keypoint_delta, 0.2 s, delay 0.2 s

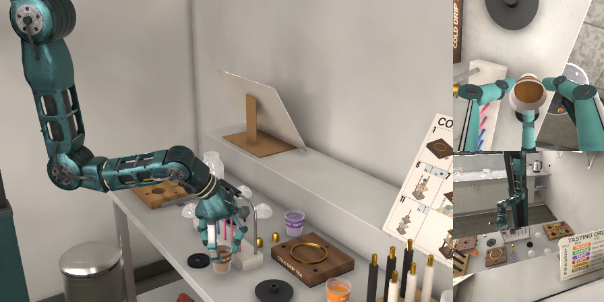R -34 665 1062, 8 99 -7, -96 6 -28, 44, tips 0 -30 152, 27 15 152, -26 15 152. Base. Camera 736, -1 36 93, 100 3 0

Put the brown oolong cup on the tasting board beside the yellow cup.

R447456566485501506520499497t500508497i490494497m511494496 B500500500
